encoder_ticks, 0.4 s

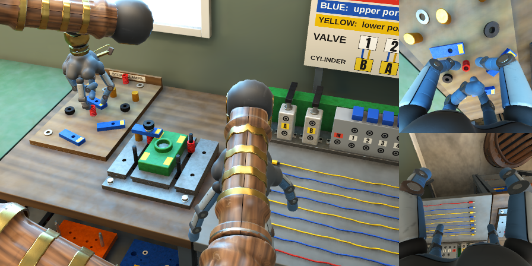R joints 46 67 -90 111 68 -98 -27, 620 -161 223, 0 0 -100, 0 100 0, 195, tips 0 -110 179, 109 0 179, 0 109 179, -109 0 179. L joints -3 74 114 106 -67 -73 48, 413 633 79, -1 0 -100, 93 -37 -1, 0, tips 0 45 179, 30 0 179, 0 26 113, -30 0 179. Torso joints 515. Base. Camera 328 -757 952, 25 75 -61, 94 -34 -3
2576,2808,1023,3309,2822,934,1740,195,0,-110,179,109,0,179,0,109,179,-109,0,179,2010,2890,3346,3259,1287,1222,2593,0,0,45,179,30,0,179,0,26,113,-30,0,179,515,0,0,2048

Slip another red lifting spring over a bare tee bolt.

2576,2808,1023,3309,2822,934,1740,195,0,-110,179,109,0,179,0,109,179,-109,0,179,2007,2890,3347,3261,1287,1222,2594,0,0,45,179,30,0,179,0,26,114,-30,0,179,515,0,0,2048
